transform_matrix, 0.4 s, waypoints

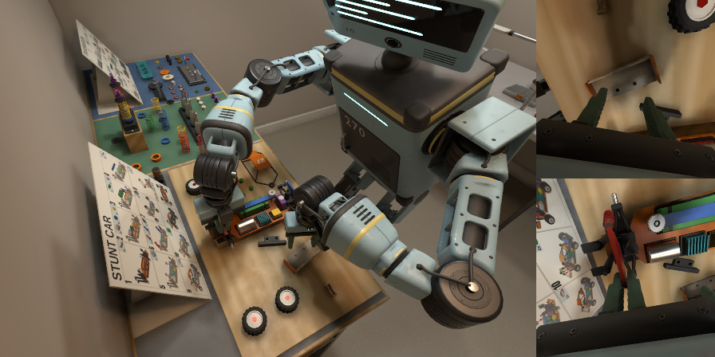R 599 37 117, 0 0 -100, -100 0 0, 7. L 416 150 62, 0 0 -100, 92 -39 0, 55. Base. Camera 709 437 742, -35 -59 -73, -88 48 4
right matrix: -0.003 -1.000 -0.004 0.599 -1.000 0.003 -0.001 0.037 0.001 0.004 -1.000 0.117; gripper: 0.007
left matrix: 0.388 0.922 0.004 0.416 0.922 -0.388 0.002 0.150 0.003 0.003 -1.000 0.062; gripper: 0.055
base: 0.000 0.000 0.000

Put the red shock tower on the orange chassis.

right matrix: -0.012 -1.000 -0.006 0.599 -1.000 0.012 0.002 0.035 -0.002 0.006 -1.000 0.104; gripper: 0.000
left matrix: 0.388 0.922 0.003 0.416 0.922 -0.388 0.002 0.149 0.003 0.002 -1.000 0.062
